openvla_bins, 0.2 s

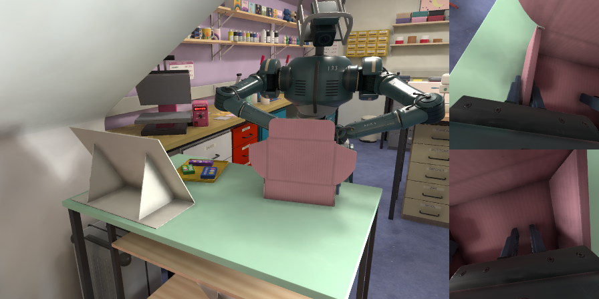R 233 140 1167, -4 99 11, -94 -7 33, 23. L 383 145 1109, -16 96 -24, -95 -8 31, 15. Base. Camera 484, -2 -96 -28

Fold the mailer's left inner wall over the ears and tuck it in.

128 122 127 128 128 128 54 128 124 128 128 127 128 36 128 128 128
